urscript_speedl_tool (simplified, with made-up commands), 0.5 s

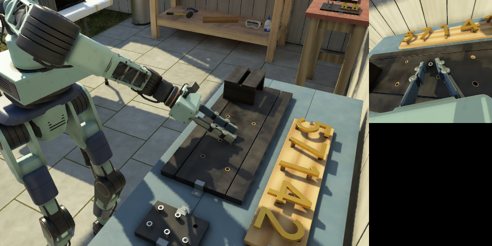R 132 600 761, 85 49 -20, -24 0 -97, 32. Base. Camera 633, 0 60 80, 100 0 0

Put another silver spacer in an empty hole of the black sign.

speedl(in_tool([0.050, 0.058, -0.036, -0.08, -0.02, 0.05]), a=5)
rq_move(195)
set_base([0.000, 0.000, 0.000])
